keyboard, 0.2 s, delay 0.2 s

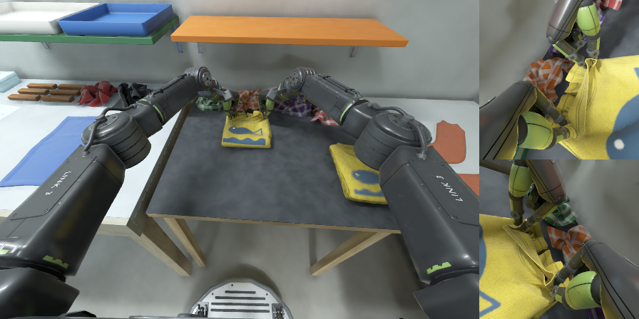R 95 436 616, -7 99 8, -60 -11 79, 0, tips 14 39 125, 17 52 126, 6 45 63, -10 43 56, -22 42 51. L -29 437 614, 6 100 7, -66 10 -75, 0, tips 14 -38 126, 17 -53 126, 6 -45 63, -10 -43 56, -22 -42 51. Base. Camera 470, 0 75 66, 100 0 0

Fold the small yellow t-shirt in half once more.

R> d1 thumb 0 -3 2 index 0 3 2 middle 0 0 1 L> a1 w1 thumb 0 4 2 index -1 -4 2 ring 0 1 1
